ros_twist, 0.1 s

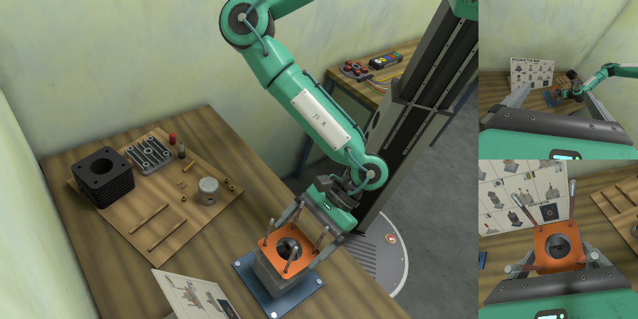R 497 -281 139, 51 -41 -76, -62 -78 0, 99. L 556 101 521, 18 -92 -34, -91 -29 29, 110. Camera 889 -359 754, -68 -12 -72, -29 95 11

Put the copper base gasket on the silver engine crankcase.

right_twist: {linear: {x: 0.001, y: 0.001, z: -0.062}, angular: {x: 0.00, y: 0.00, z: 0.00}}
right_gripper: {position: 0.098}
left_twist: {linear: {x: 0.000, y: 0.000, z: 0.000}, angular: {x: 0.00, y: 0.00, z: 0.00}}
left_gripper: {position: 0.110}
